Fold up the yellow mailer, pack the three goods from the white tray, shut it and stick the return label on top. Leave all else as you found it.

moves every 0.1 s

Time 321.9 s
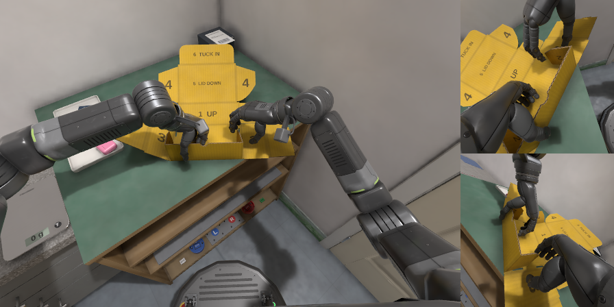C555 R511622355476597507418476552048t516517624i521580625m504580625r487581621l472583610e583616285 L474628347490598482453480414064t516494624i521414625m504416625r487419622l472417609e395579297 E498552

R531484497501497502500 Lt499496501
R535476495501493504500 Lt499497501i500500501
R537470491502490505500i500498500
R537466489502488506500i500499500
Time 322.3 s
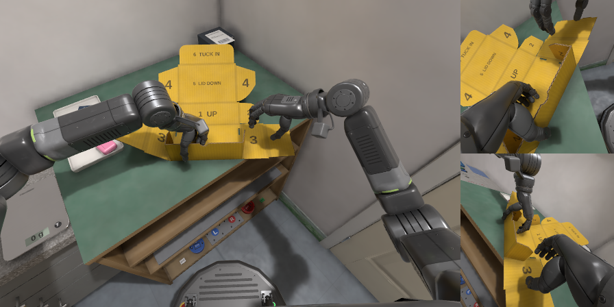C555 R526613352471595508416471545052t515514624i521581625m504580625r487581621l472583610e593612282 L474628347491598482453480414065t516495624i521414625m504415625r487419622l472417609e395579297 E498552

R528473491502489505500 Lt500492500i500502500m500501500
R514486496 Lt500488500i500504500m500502500
Lt500488500
R498502502499500500500 Lt499492500i500503500
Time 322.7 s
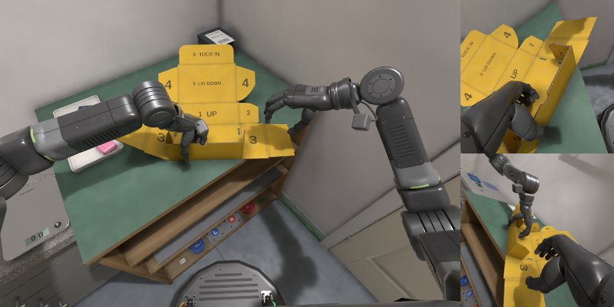C555 R534605349466594508413466536051t515513624i521580625m504580625r487581621l472583610e598609282 L474628347491598482453480414061t516491624i521414625m504417625r487419622l472417609e395579297 E498552

Lt499496501i500502501m500499500
Ri500501500 Lt499498501i500501501
Rt500494501i500508499m500503500r500501500
Rt498478499i500525495m500515498r500509500l500504499
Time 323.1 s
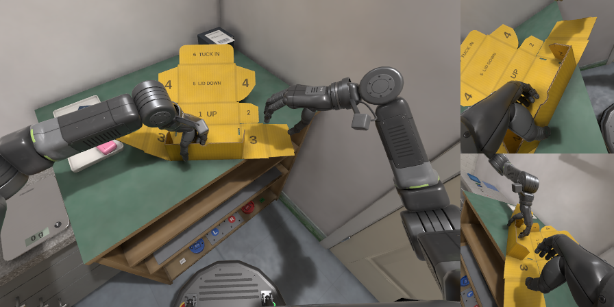C555 R534605349466594507413466536054t515512625i521582625m504581625r487581621l472583610e598609282 L474628347491598482453480414064t516494624i521414625m504416625r487419622l472417609e395579297 E498552

Rt499465493i500537489m500534492r500522498l499516495
Rt500462485i500535486m500542485r500535491l498528487
Rt500472484m500530487r501534488l498532480
Rt500484487i500513491r500528486l499522483
